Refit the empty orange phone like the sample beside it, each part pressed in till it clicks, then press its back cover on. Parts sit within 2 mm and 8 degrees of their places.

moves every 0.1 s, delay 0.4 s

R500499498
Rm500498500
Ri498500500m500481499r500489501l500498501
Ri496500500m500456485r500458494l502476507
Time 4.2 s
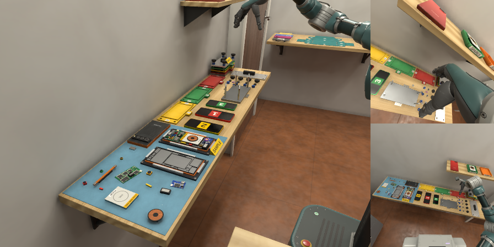C529 R570551569500600500419500558096t515488623i521606624m504606625r487607622l472604602e659543577

Ri495500500m502445462r502437467l506446496
Rm502459456r503449447l507439468
Ri498500500m502482469r502476456l505461455
Rr501496479l501489465
Rm500499494l500501484
R501500499m500500495r500500498l500501494
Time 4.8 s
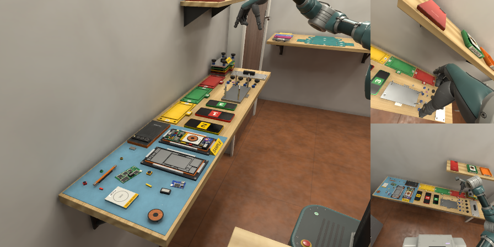C529 R570551569500600500419500558076t515488623i517605624m505553599r488550603l476563606e658543577

R508499495r500501496l501500497
R519497490
R527497486r500500498
R529500485r500500499
R521502489
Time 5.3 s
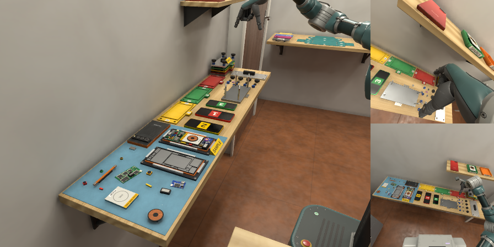C529 R570551569500600500419500558072t515488623i516605624m506544575r490539569l478539561e659543577

R509501494
hold
R500500498
hold
B501502502
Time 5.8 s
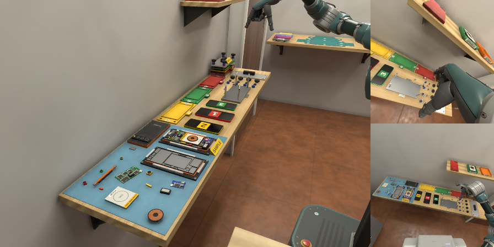C529 R582551564499600500419499559072t515488623i516605624m506544574r490540566l479539560e666545580

B505508506
B510516512
B515525519
B519534526
B523541531
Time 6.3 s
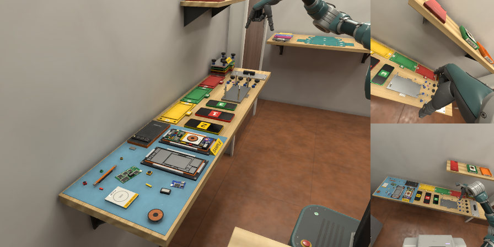C529 R581551563500600499419500558072t515488623i516605624m506544574r490540566l479539560e666545580

B526547536
B528552540
B531557543
B533560545
B534562547
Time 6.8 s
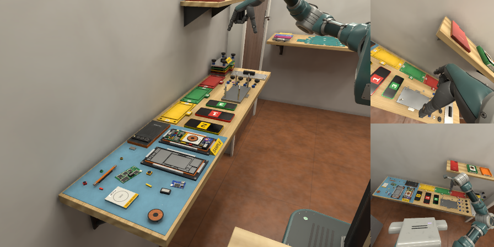C529 R555551546500600499414500551072t515488623i515605624m506544574r490540566l479539560e642544572

B534564549
B534564549
B533563548
B532560545
B531556542
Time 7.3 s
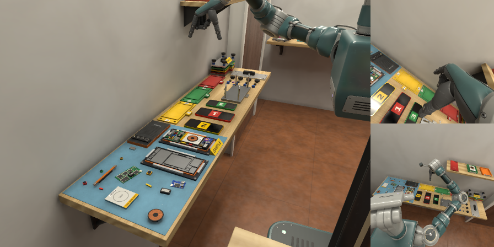C529 R512552509500600499407500537072t515488623i515605624m506544574r490540566l479539560e595544549

B529551539
B526546536
B522539531
B518532525
B514524519
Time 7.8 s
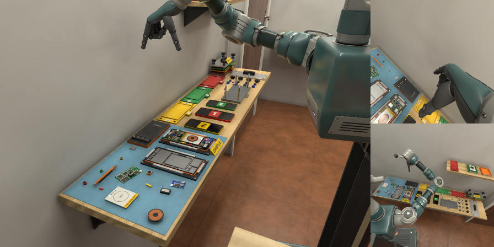C529 R475551463500600500402500521072t515488623i515605624m506544574r490540566l479539560e549545516

B509517512
B505508506
hold
hold
hold
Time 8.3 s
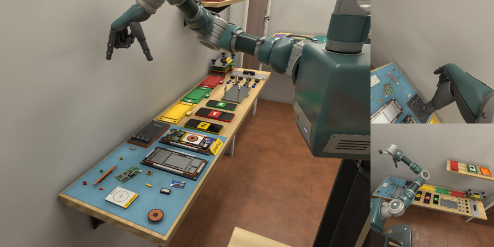C529 R457551435500600500401500511072t515488623i516605624m506544574r490540566l479539560e524545492

hold
R500500496
hold
hold
hold
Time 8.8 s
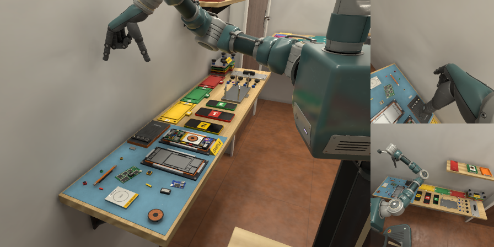C529 R456551434500600499401500511072t515488623i515605624m506544574r490540566l479539560e521545489

R501515492500505500500t500504501i500497501
R500531486500509500500t500509501i500491501
R500539482501512500500t500511501i500489501
R500538483501512500500t500512500i500488499
R500538483500512500500t500511495i500487490
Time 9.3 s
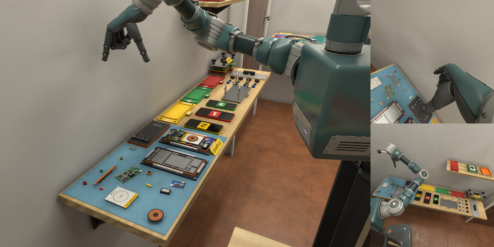C529 R456552433500600499401500511072t515488623i515605624m506544574r490540566l479539560e521545489

R500539484500512500500t500512489i500486484
R501540483500512500500t501512484i501489485e492511490
R501541483500511500500t501509487i501490492e493504490
R500541483500511501500t501511492i501490497e492509488
R500541483500512501500t501510497i501490499e490517484
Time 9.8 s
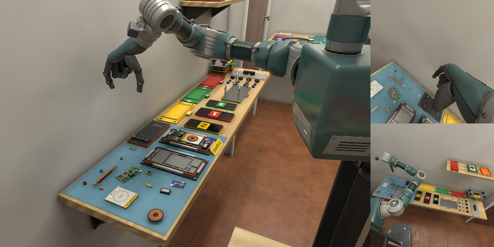C529 R455570425500600500404500530047t515504624i516588623m506544574r490540566l479539560e517552485

R500543484501512500500t501511499i501495500e490522483
R500542484501512500500t501508500i501495500e490520481
R501543483500511500500t500506500i500495500
R501543483500511500500t500499500i500499500
R500544483500512500500t500501498i501493497m500500499r500501499l500500499
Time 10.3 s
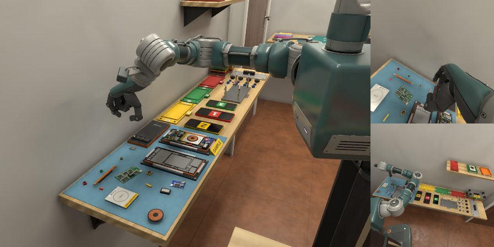C529 R455594416500600500414500551018t517523607i517568608m506544574r490540566l479539560e512559479

R500542485500511500500t500498500i500499500m500500501r500501500
R501527490500507500500t500502500i500499500m500500501
R501509496t501510497i501492497m500500498r500500499l500500499
Rt500502500i500501500m500501500r500499500l500500501
Rm500500501l500500501
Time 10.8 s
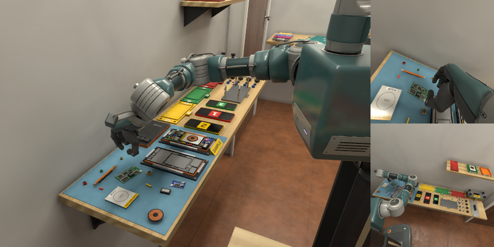C529 R455616408500600500426500568009t518529606i518562607m506543574r490540566l479539560e508571468

Ri499505502r500500501
hold
hold
R501499498
hold
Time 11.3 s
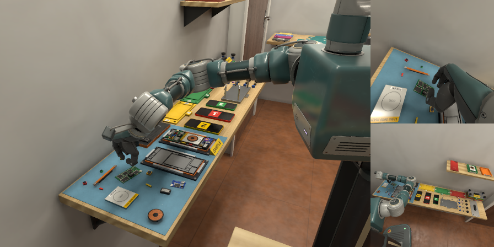C529 R455621407500600500429500571006t518532606i518563607m506544574r490540566l479539560e507575464

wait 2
R502505500e500499501
R504513501501501500500
R505521502
R506525502
R504526502
R502523500
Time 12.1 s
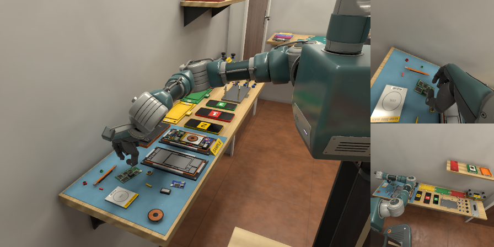C529 R455622406500600500429500570007t517531606i518563608m506543575r490540566l479539560e507575464

R501516499
R501509499
R501505499
hold
Ri500501502
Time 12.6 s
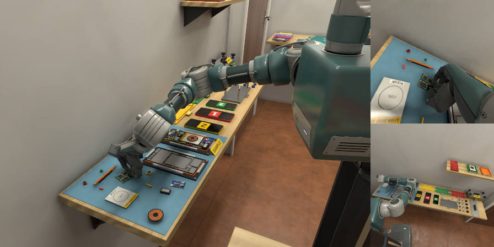C529 R457634408500600501430500571007t517531606i518563608m506543575r490540566l479539560e509581465

hold
Rt500501500m500500499
R501501499t500504498i500498500m500500498r500500498l500500498
R501498499m500500497r500500497l501500497
R501497499m500500497r500500497
Rm500500497r500500497l501501498
R502498499t500503500i500498500m500500497l500501498
Ri500497500m500500497r500501497l500500498
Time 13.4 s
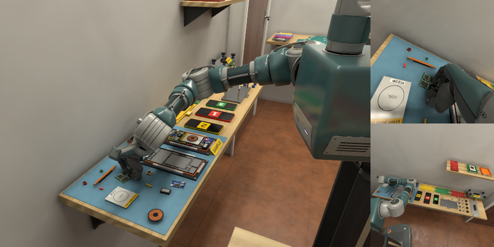C529 R457635408500600501430499571007t517531606i518563606m506543574r490540566l478539560e509581464

Rt500501502i500497502m500500504r500500504l500499503
Rt500499501i500500501
Rt501502499i501498499m500500503r500500502l500500502
Rt501505497i501495496m500500497r500500497l500501498
Rt501507497i501493497r500500497l501500497
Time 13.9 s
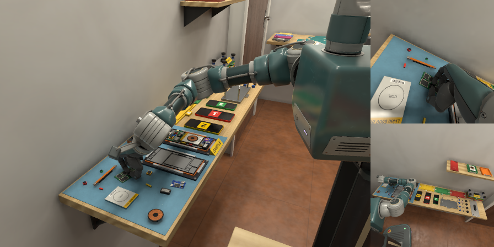C529 R457634408500600501430500571001t517535605i518560607m506543569r490540561l479540556e509581465

R501499499i501493497m500500497r500500497l501501497
R500498499m500500497r500500497l501501498
R500496499m500500497l500500498
R500494499t500508496i501493496m500500497r500500497l500500498
R503492501500500501500m500500497l500500498
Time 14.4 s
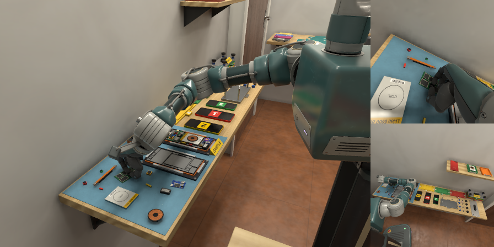C529 R457634408500600501430500571001t518535606i518559607m506543570r490540563l479539557e509581465

R510489507500497501500
R519488514500494500500t501508496m500501498r499501498l500501498
R529488523500490500500
R535491529500488500500
R538496531500487500500m500501499r500502499l500501499e531492547
